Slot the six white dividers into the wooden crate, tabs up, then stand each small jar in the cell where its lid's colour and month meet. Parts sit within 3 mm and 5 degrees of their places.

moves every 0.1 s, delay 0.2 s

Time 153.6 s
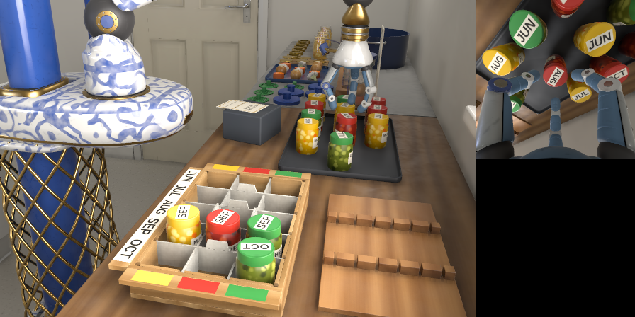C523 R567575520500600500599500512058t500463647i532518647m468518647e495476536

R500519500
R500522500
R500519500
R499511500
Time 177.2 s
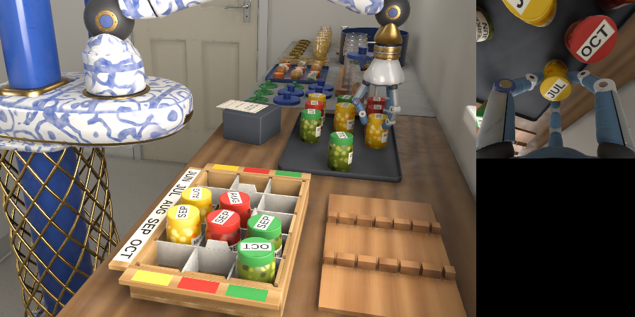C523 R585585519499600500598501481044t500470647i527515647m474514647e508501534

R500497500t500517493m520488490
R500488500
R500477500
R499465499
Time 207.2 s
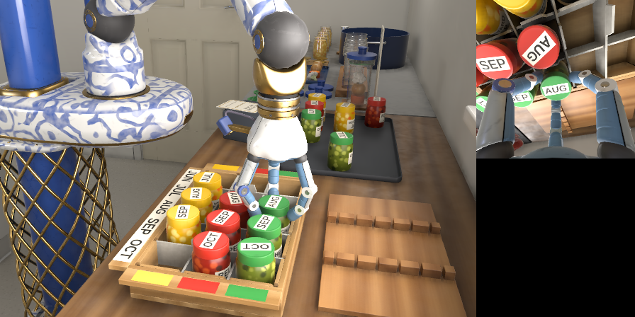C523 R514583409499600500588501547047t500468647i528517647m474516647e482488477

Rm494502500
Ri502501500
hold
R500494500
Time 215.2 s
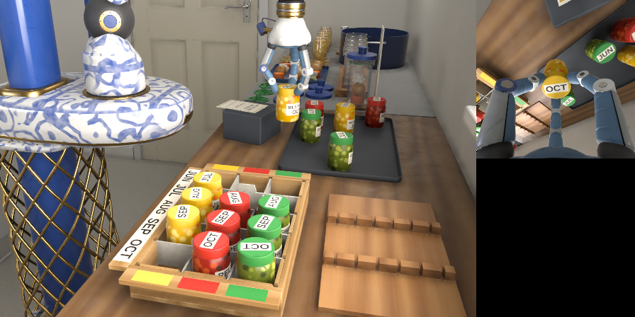C523 R527560502500600500599500514042t500473646i525515646m474515646e467452535

R479500449499507501500
R478499450499506501500t500514494i479493491
R478499450499506500500
R478499449499507500500
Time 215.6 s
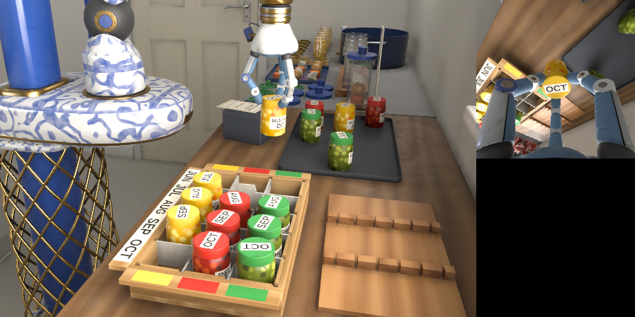C523 R517561480499600500600501503042t500473646i525515646m474515646e467452527

R479499450499507500500e509507481
R479499450499507500500e510509479
R478499450500507500500e508510476
R477499449499506500500
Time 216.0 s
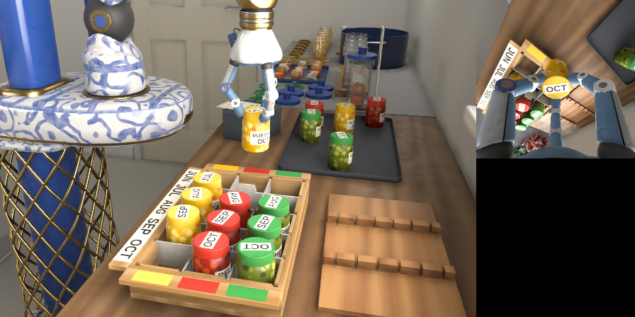C523 R507560458499600500600501493042t500473646i524516646m474516647e470454518

R478499449499506500500
R478499449499507500500t500513495i479493491m522490490
R478500449499507500500
R478500450499506500500
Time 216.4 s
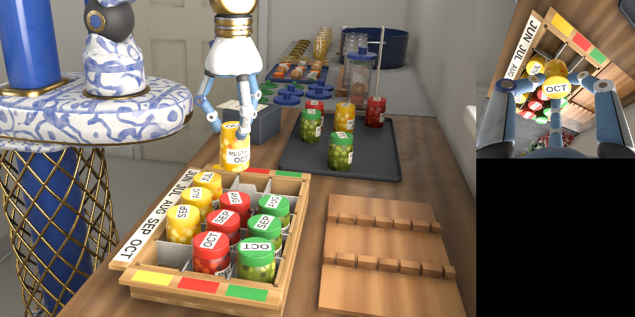C523 R497560435499600500599501483042t500473646i524516646m474516647e473459506

R478499450499506500500
R479499450499507500500e500522465
R478500450499507500500e498525464
R478500450499507499500e493528462
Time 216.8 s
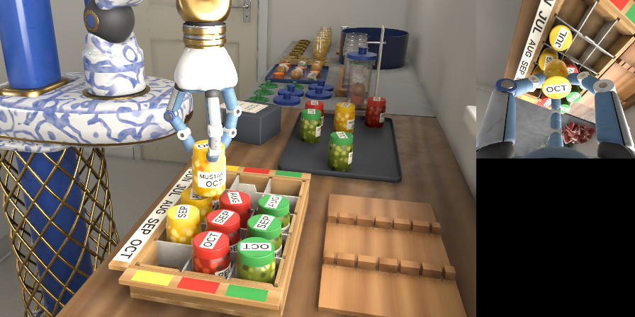C523 R487560413499600500596501473042t500474646i524516646m473516647e474467490

R480502454499506499500e489528464
R483506461499505500500
R489511474499504500500m523490490
R495516487
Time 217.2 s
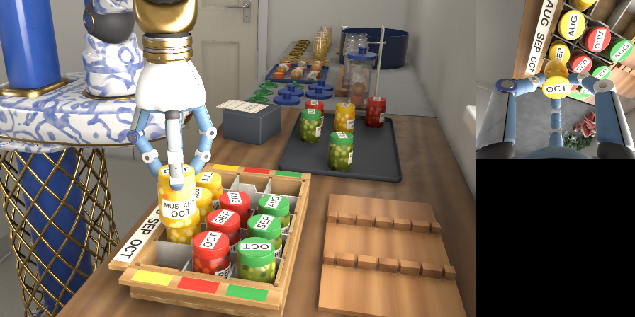C523 R478561392499600500593501464042t500474646i524516646m473516647e471480473

R499514497
R500506500
hold
hold
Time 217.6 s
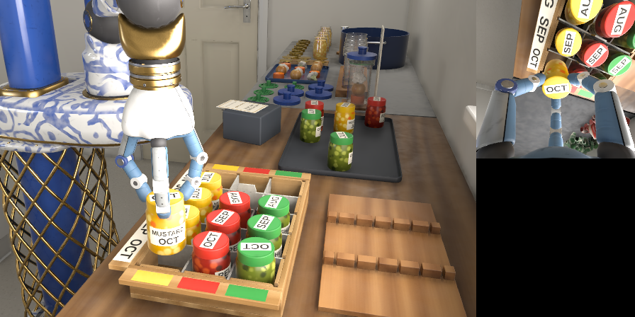C523 R476567387499600500592501462042t500474646i524516646m473516647e469487467

hold
R500506502499501499500t499512495i479493491m524490489
R499514503498501498500
R499518502
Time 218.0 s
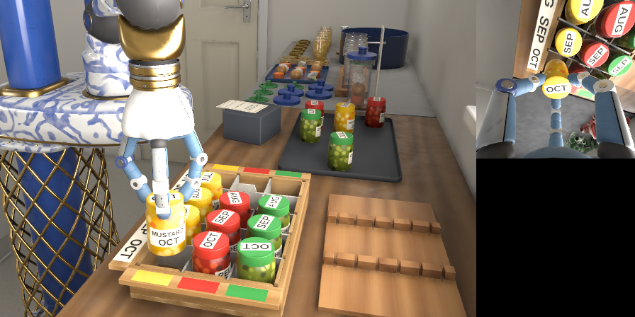C523 R476568387499600499592500461042t500474646i524516646m473516647e469487467

R499520501
R500520500
R500518500t499511496m524491489
R500512501
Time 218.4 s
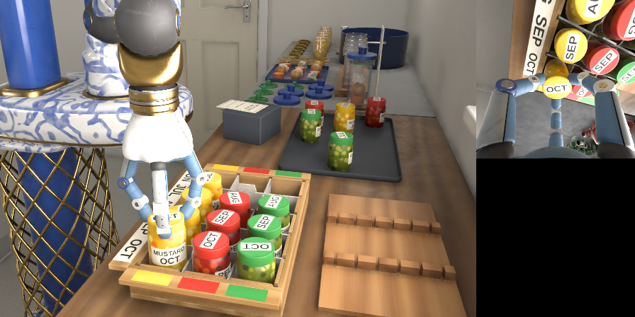C523 R475577388501600498592498461042t500474646i524516646m474516647e469487467

R500507501
R500502500
hold
hold
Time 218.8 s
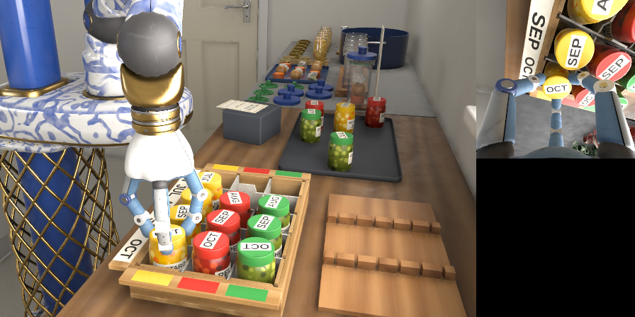C523 R476582388501600498592498461042t500474646i524516646m474517646e470490466

hold
Rt500505498i489496496m513495495
Rt500501500i499500500m501500500
Rt500499500i501500500m499500500
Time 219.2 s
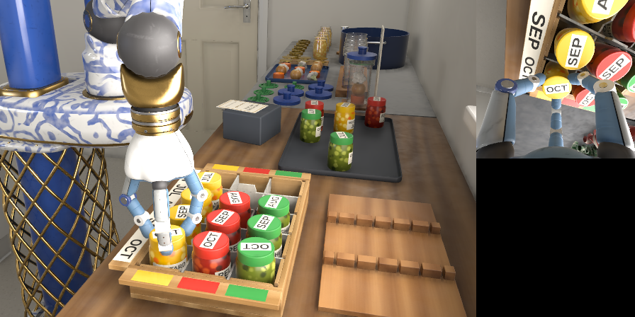C523 R476582388501600498592498461042t500474646i524516646m474517646e470490466

Rt500498500i501501500m499501500
R500500501t500498500i501501500m499501500
Rt500497500i502501500m499501500
R500500500t500493500i505502500m496502499
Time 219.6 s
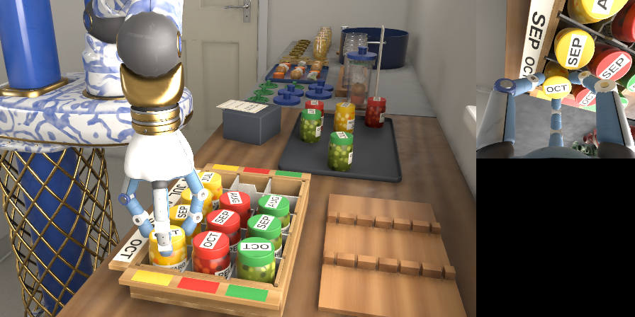C523 R476581388501600498592498461047t500472646i526517646m471518647e470490466

Rm495502499
Rt500495501i503501500m497500500
Ri502500500m500499500
R500494500
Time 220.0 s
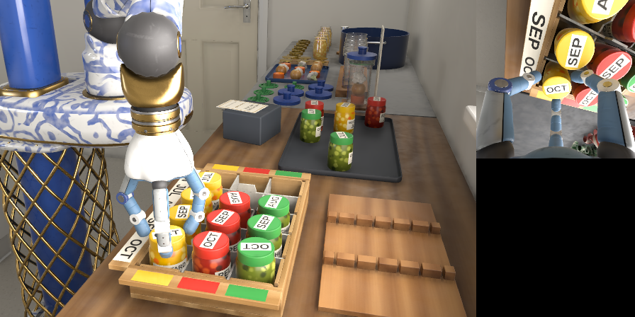C523 R476582388501600498592498461057t500465646i531519646m467520646e470490466

R500485501
R503481507
R508483517500499500500
R514489530e512478525
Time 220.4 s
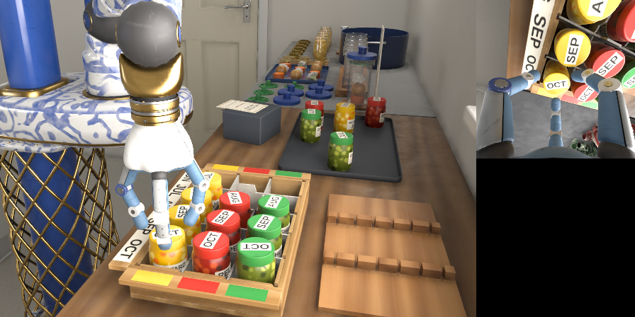C523 R476578388501600498592498461058t500463647i532519647m468519646e470488466

R519494541e516476532
R522497548501499500500e514475536
R522499549
R522499549501499501500
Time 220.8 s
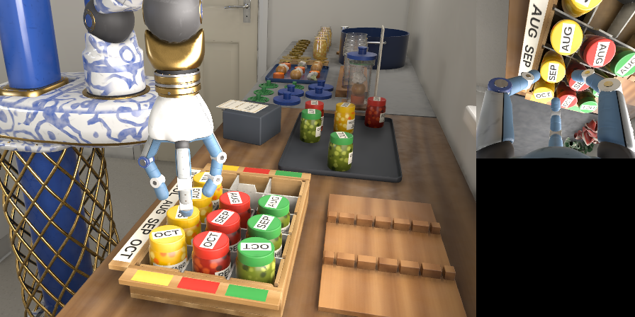C523 R483573403502600497592498462058t500463647i532519647m468519646e474479477

R523499549501499501500
R523500549
R522500549501499501500
R522500549e504488533
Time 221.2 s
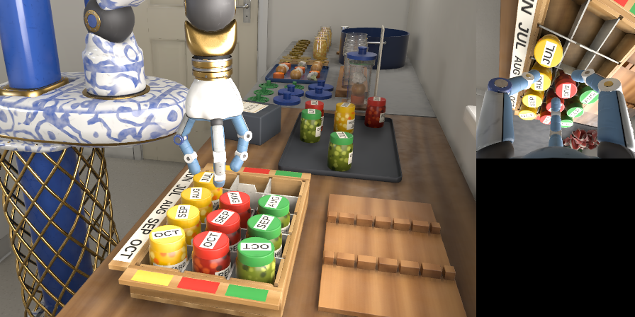C523 R493573424501600498593498463058t500463647i532519647m468519646e478469493

R523500549501499500500e503490533
R523500549
R522500549501499500500
R522499549
